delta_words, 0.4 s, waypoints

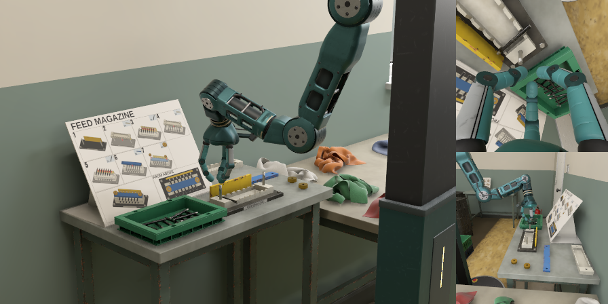R -31 602 1930, -9 99 -10, -36 -12 -92, 17, tips 0 -17 152, 15 8 153, -15 8 153. Base. Camera 707, 0 27 96, 100 0 0

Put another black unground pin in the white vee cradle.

R left 41 down 4 near 62 tipaway 5 ccw 41 tipleft 2t500500500i500500500m500500500 B500500499
